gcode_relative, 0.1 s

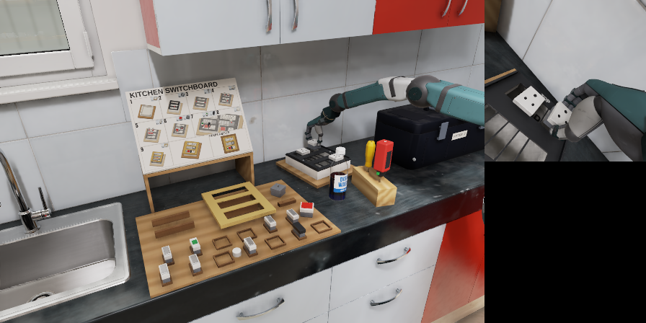R 826 -220 98, 2 -2 -100, 96 -28 3, 40, tips 16 18 124, 21 73 125, 4 73 125. Base. Camera 130 999 652, 63 -66 -42, -74 -67 -6

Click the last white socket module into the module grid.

G91 G1 X0.0 Y-0.1 Z-3.6 A0.0 B0.0 C0.0 S25.3
